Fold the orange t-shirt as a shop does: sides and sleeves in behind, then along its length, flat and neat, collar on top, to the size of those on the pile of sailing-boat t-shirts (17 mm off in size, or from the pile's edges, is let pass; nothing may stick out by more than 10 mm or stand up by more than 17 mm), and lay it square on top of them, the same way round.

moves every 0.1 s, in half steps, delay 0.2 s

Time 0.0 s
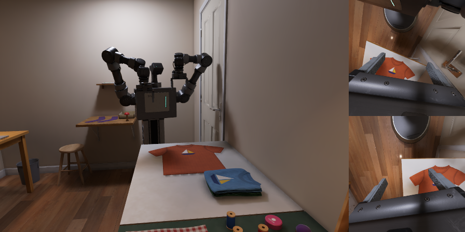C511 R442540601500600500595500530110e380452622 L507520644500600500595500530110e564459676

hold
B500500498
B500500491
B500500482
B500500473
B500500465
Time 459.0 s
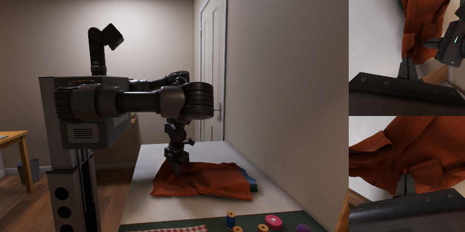C511 R498609458498598520573515434003e514517390 L496588486503594466456471415002e509500564

L498500500
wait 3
R498504498
R496510498498500500500
R494516497
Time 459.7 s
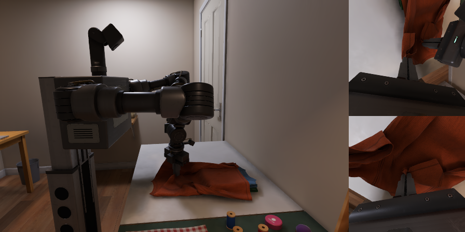C511 R498609458499598520573515434003e514517390 L496588486503594466456471415002e509500564

R494518499
R494516499
R494514499
hold
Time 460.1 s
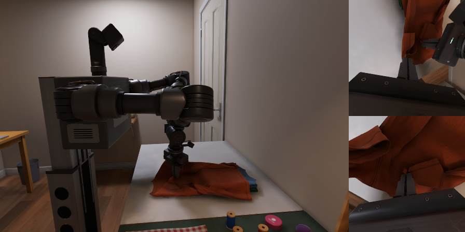C511 R497612458499598519573514434003e514520391 L496588486503594466456471415002e509500564

hold
R500500500
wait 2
R496500503500500500511
R491498507500500500523
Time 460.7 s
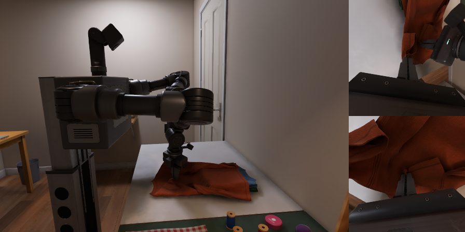C511 R496614458499598519573514434003e514521391 L496588486503594466456471415002e509500564

R489498509
R491498509500500500528
R491498509
R493498507
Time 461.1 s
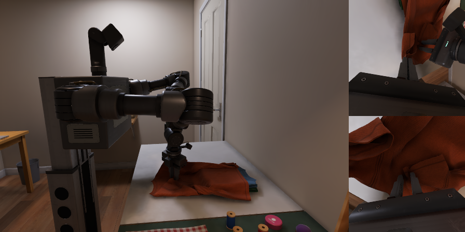C511 R494614459499598519573514433033e514521393 L496588486503594466456471415002e509500564

R496498503
hold
hold
hold
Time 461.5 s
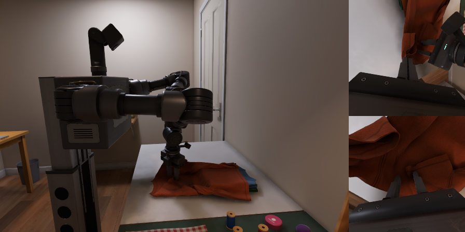C511 R493613460498598519573514433034e514521394 L496588486503594466456471415002e509500564

R500488498500498500503
R501472494500498500506
R503456490
R504446486
R508442481502498498500
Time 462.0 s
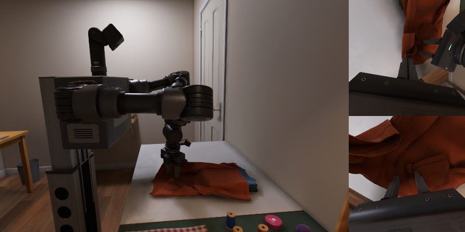C511 R493608459498598519574514434040e514517393 L496588486503594466456471415002e509500564

R515444478504494499500
R522446472504492499500
R528448469504492497503
R537450466502492496500e485454446
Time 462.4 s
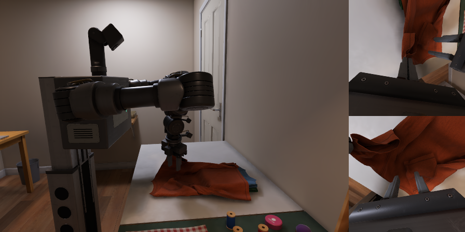C511 R496596455499598522576515437040e512507385 L496588486503594466456471415002e509500564

R545452463502492496500e481456443
R553454462504492497500
R558458459504492497500
R566462454504492497500
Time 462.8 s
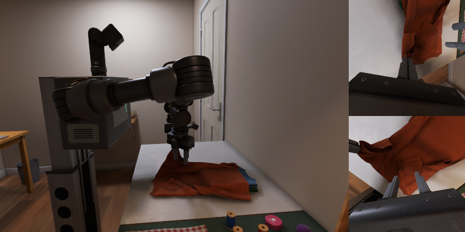C511 R505586447500597524580514442043e509499373 L496588486503594466456471415002e509500564

R571468450504494497500
R579472449504494497500
R583476448502492496500
R581484448502492496500
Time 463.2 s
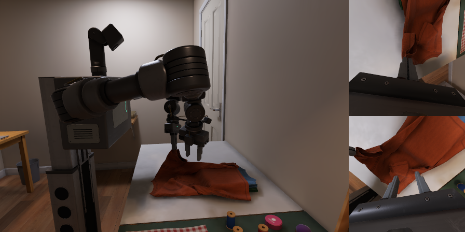C511 R520579437501596528583514447043e504496361 L496588486503594466456471415002e509500564

R574490453502494496500
R561496463502496496500e493494489
R543498475
R522498487500498498500
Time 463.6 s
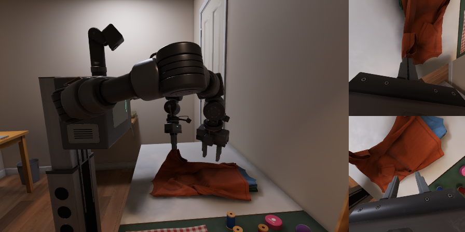C511 R535577428502595530586514451043e501496356 L496588486503594466456471415002e509500564

hold
R500500498
hold
hold
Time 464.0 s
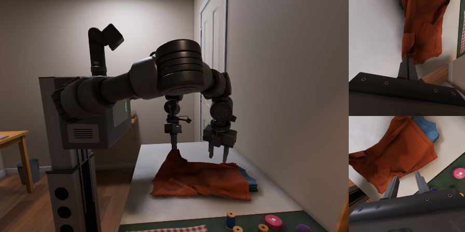C511 R538577426502595530587513452043e501495356 L496588486503594466456471415002e509500564

R504506501498506500500
R510512499498512502500
R519518496496520503500
R527524493496526503500
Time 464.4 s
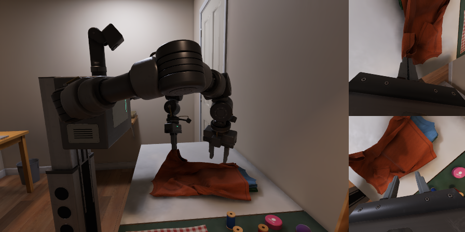C511 R539578426503596529585513448043e502496357 L496588486503594466456471415002e509500564

R533530492494532503500
R535534490494536503497
R535534492494536503500
R535534492493536505500
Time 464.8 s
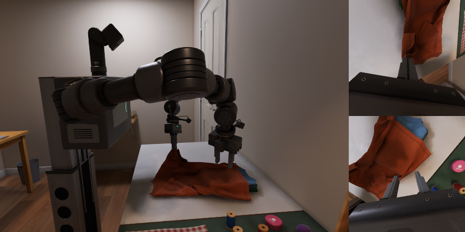C511 R545584424506597524571513431043e504500361 L496588486503594466456471415002e509500564

R535534490493536505500
R535534490494536503497
R535534490494536503500
R535532490492536503500
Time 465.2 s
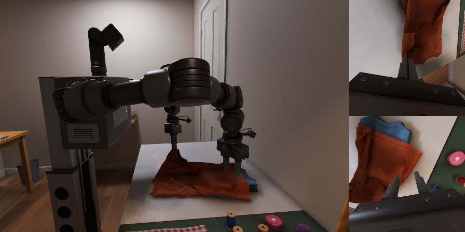C511 R553591422508598518550512414037e507505367 L496588486503594466456471415002e509500564

R535534490491536505500
R535532492493534505500
R531532492494532503500
R527528493494530501497
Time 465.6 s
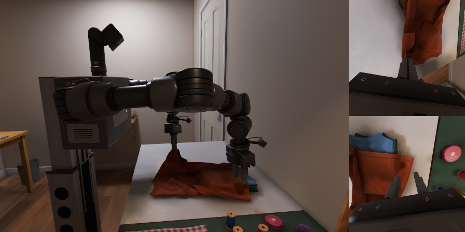C511 R560598420508599511526508404037e511510375 L496588486503594466456471415002e509500564

R521522495496524501500
R517514496498516502500
R508506497498508502500
R502502498
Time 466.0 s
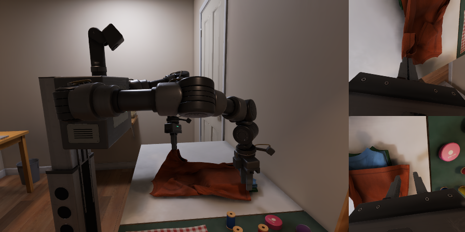C511 R565603419507600506509506401034e512514381 L496588486503594466456471415002e509500564

hold
hold
hold
hold
R500506500500502500500
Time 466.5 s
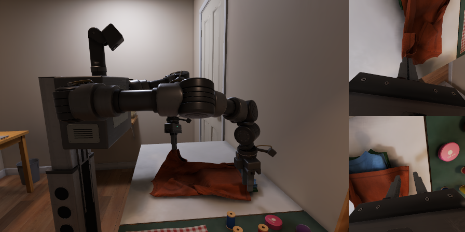C511 R565603419507600505508505400034e513514382 L496588486503594466456471415002e509500564

R500514502500504502500
R500524502501504504500
R502528502501506504500
R500530502501508504500
R499530504499508506503
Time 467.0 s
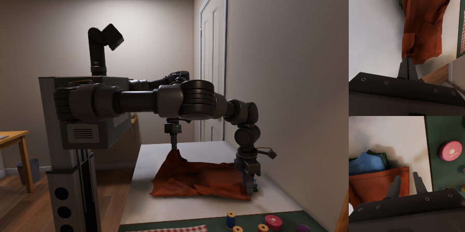C511 R565607419505600506505505400034e513517385 L496588486503594466456471415002e509500564

R500528502499506506500
R499528504501506504500
R500524502501506504500
R500518502
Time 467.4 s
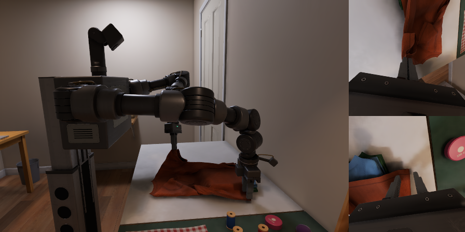C511 R565613420502600506500506400037e513522389 L496588486503594466456471415002e509500564

R500510500
hold
hold
hold
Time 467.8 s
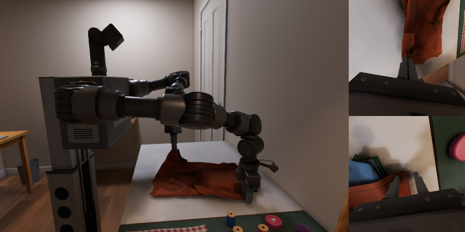C511 R565616420500600506498506400037e513524391 L496588486503594466456471415002e509500564

R500500500
R500504500
R500506500
R500506500
R500504500
R500504500
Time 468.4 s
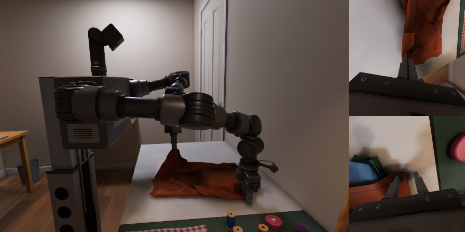C511 R566617420500600506498506400037e513525391 L496588486503594466456471415002e509500564

R500506500
R500506500
hold
R498506500
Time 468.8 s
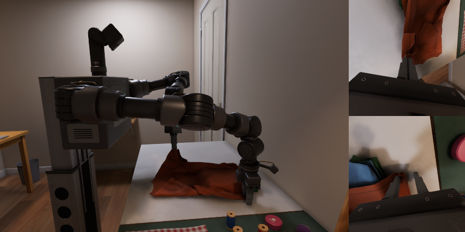C511 R566618420500600506498506400037e513525392 L496588486503594466456471415002e509500564

hold
hold
R498506500500502502493
R500504502
R499504504500500500491
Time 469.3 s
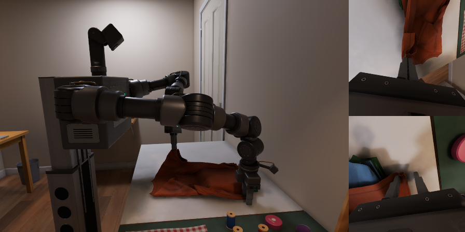C511 R566618420501600506498506400037e513525392 L496588486503594466456471415002e509500564

R499504504
R498504502500500500494
R499506504
R500506502500500500494
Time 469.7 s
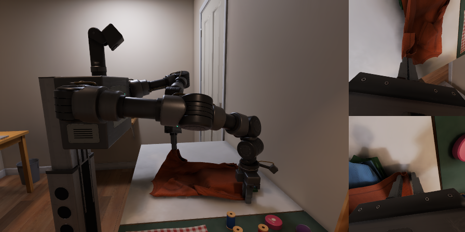C511 R566618421500600506497506400019e513525393 L496588486503594466456471415002e509500564

hold
R498506502500500502494
R498506502500500502494
R500506502
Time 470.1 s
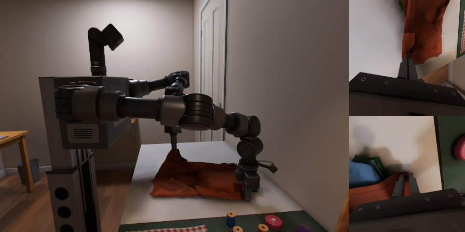C511 R566617422501600506497506400006e513525393 L495588486503594466456471415002e509500564

hold
R498506502
hold
hold
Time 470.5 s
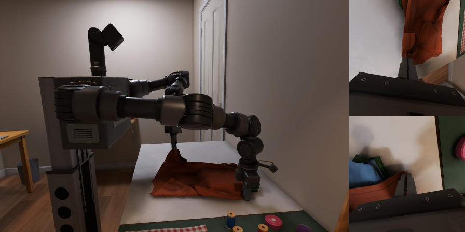C511 R566617422500600506497506400004e513525394 L495588486503594466456471415002e509500564

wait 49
R498500500500500500500
R500494498
R501484496500498498495
R502474496502498498500
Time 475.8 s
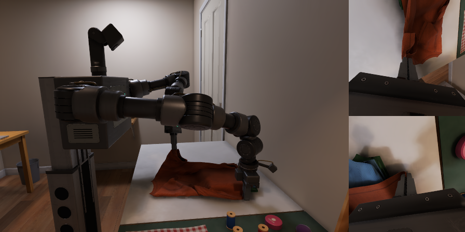C511 R566617422500600506497506400003e513525393 L496588486503594466456471415002e509500564

R502464498502498498500
R502462500502496498500
R504460501502496496500
R506458503502496496500
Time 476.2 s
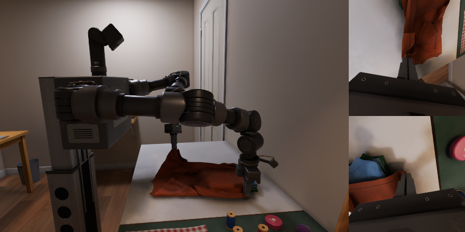C511 R566611421502600507500507400002e513521390 L496588486503594466456471415002e509500564

R507458511501496496500
R508460517500496498500
R507466525499496496500
R508474529499494496500
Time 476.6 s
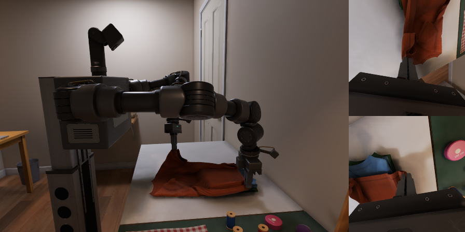C511 R568602423504600508502508400002e513515389 L496588486503594466456471415002e509500564

R508482535497494496500
R507486537496496498500
R505490541494496497500
R505496541494496497500
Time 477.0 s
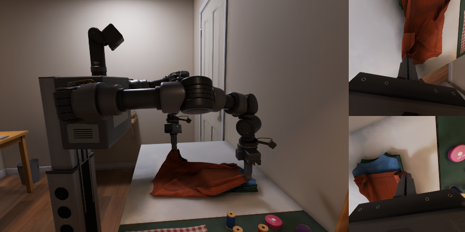C511 R569598430506600507506506400002e514512395 L496588486503594466456471415002e509500564

R503504543494498497500
R503514541494500497500
R502522534
R500526530496500499500
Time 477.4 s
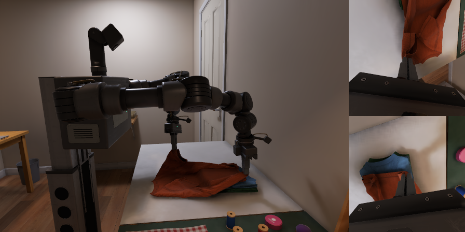C511 R570598439508600503508502400002e514513406 L496588486503594466456471415002e509500564

R499526522
R500524516
R499520510
R499516506
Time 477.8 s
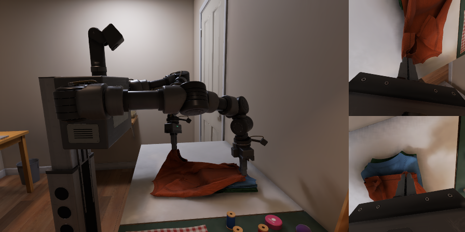C511 R570604444508600501507500400002e513518414 L496588486503594466456471415002e509500564

hold
hold
hold
hold
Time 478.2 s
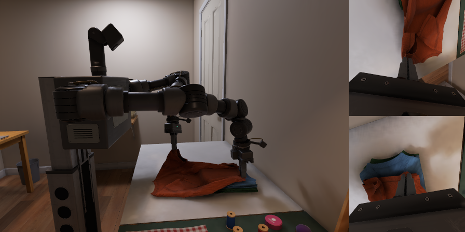C511 R570605444508600501507500400002e512519415 L496588486503594466456471415002e509500564

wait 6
R500498502
R499494504
R501490508
R500490512
R500494516498500500500
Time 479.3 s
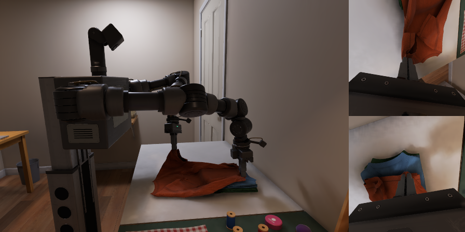C511 R570604445508600501507500400002e512518416 L496588486503594466456471415002e509500564

R499498520
R499502524
R499504522
R498508516
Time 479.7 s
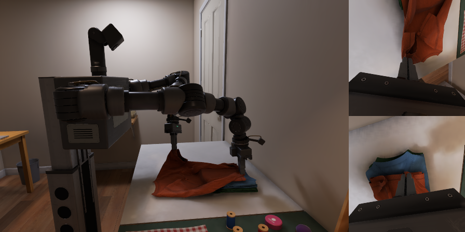C511 R570604449508600500507500400002e511519422 L496588486503594466456471415002e509500564

R499512510
R499514506
R500512502
R500508502
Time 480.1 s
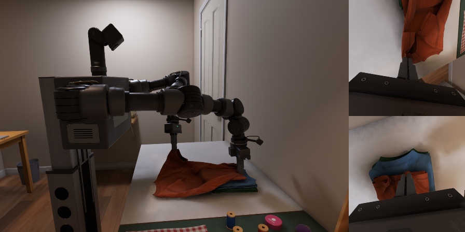C511 R570606452508600500507500400002e510521426 L496588486503594466456471415002e509500564

hold
hold
R499506506502498500512
R500506512502498500524
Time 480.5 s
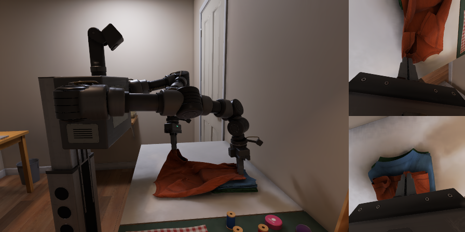C511 R570606452508600500507499400002e510522426 L495588486503594466456471415002e509500564

R500506516
R500506514500500500515
R498506512
R501506510
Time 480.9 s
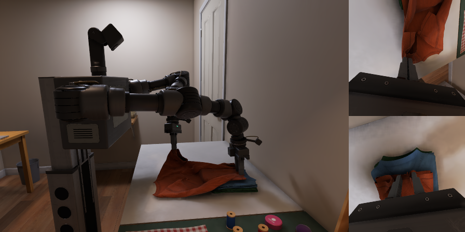C511 R569606455508600500508500400035e509522430 L495588486503594466456471415002e509500564

hold
hold
R499506504
hold
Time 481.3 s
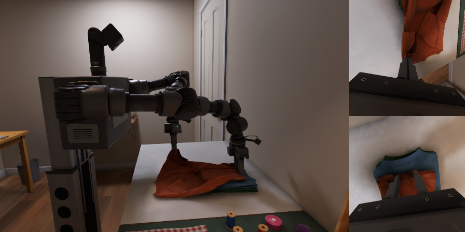C511 R569606455508600500508499400036e508523432 L495588486503594466456471415002e509500564

hold
R500490502e505486489
R498474502e509468475
R498458498502502500500e514456470
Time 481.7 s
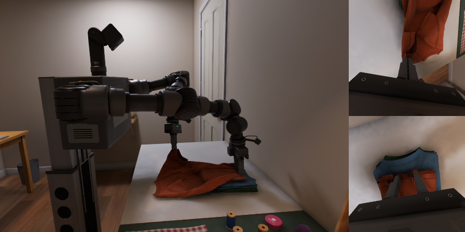C511 R569605456508600500508499400036e508522431 L496588486503594466456471415002e509500564

R493450493
R488456486504500502500
R482468482505500505500
R475478471505500505500
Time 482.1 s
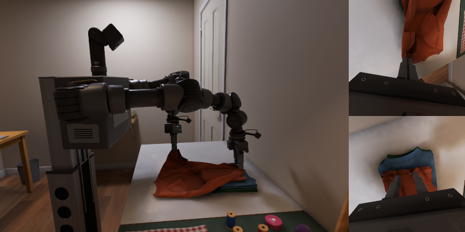C511 R568597455508600501508501400036e511513423 L496588486503594466456471415002e509500564

R468482464505500505500
R460484453505500505500
R454484446505500505500e504472402
R447486437505500505500e497466395
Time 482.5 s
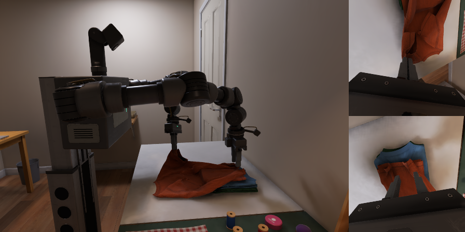C511 R562593448505600505507505400036e513508406 L496588486503594466456471415002e509500564

R438490430505498507500e492478390
R435494425505500507500e486492387
R437496426503500506500e481496395
R447498437503500504500e480494417
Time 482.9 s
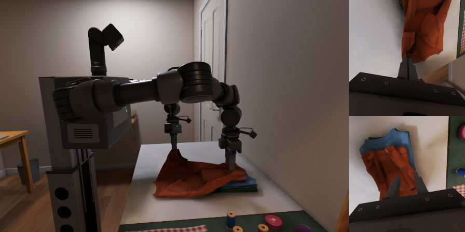C511 R550590434501600509507508401036e512503383 L496588486503594466456471415002e509500564

R461498455e483498439
R479500477
R493502493
R500502500500500502500
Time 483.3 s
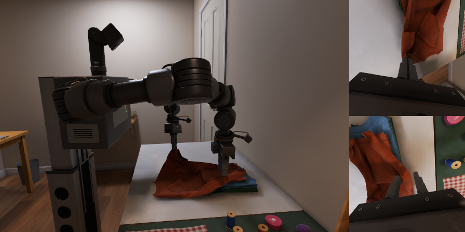C511 R542590424500599510507510401036e508503369 L495588486503594466456471415002e509500564

hold
hold
R501504506500496500500
R502510514498492500503
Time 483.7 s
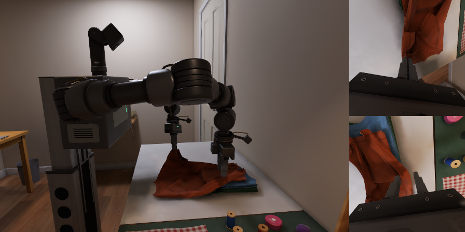C511 R542590424499599510507510401036e508503369 L496588486503594466456471415002e509500564

R503516523496488499500
R503518527496486498500
R503518527496484498500
R501518526496484498500
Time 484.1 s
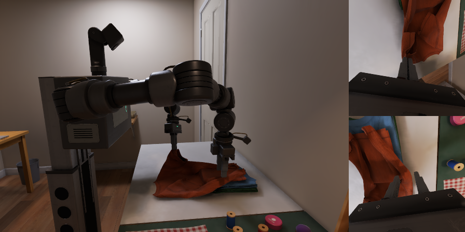C511 R542593428499600508515508401039e510504374 L496589486503594466456471415002e509500564

R501516522496488499500
R502514518496490499500
R503508510
hold
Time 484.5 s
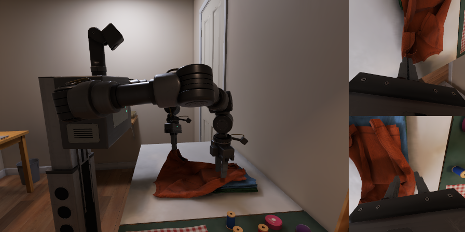C511 R543596433499600505524505403039e512506381 L496588486503594466456471415002e509500564

hold
hold
hold
R498500500498496500503
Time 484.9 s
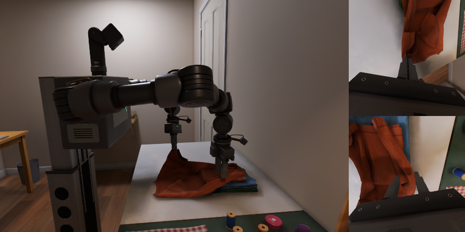C511 R543597433499600505525505403039e512506382 L496588486503594466456471415002e509500564

R498500498498490500500
R499502496498486500500
R499504494496482498500
R499506494494480497500
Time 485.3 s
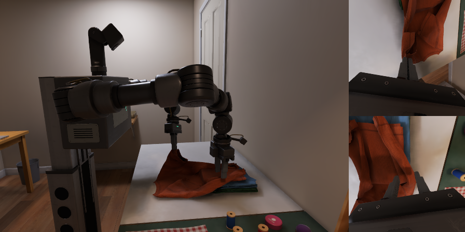C511 R543597433499600504531504405042e512506382 L496588486503594466456471415002e509500564

R499508496496480499500
R498514498496484499500
R500520498496488499503
R500530498498492500500
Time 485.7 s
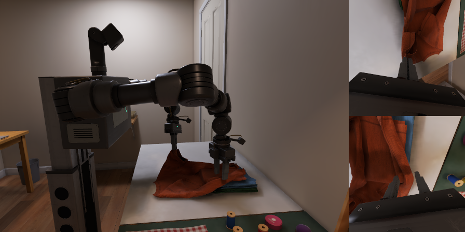C511 R542599432500600501543501410042e512505384 L496588486503594466456471415002e509500564

R500532498
R498524500
hold
hold
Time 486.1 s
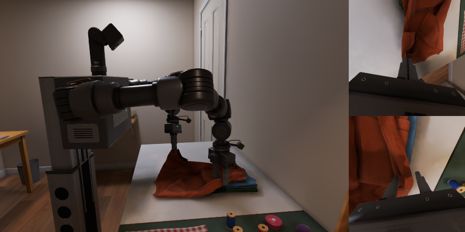C511 R542605431500600500546500411045e513509385 L496588486503594466456471415002e509500564

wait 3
R500500502500500500492
R499500504500500500485
R497500508
R495500507500500500491
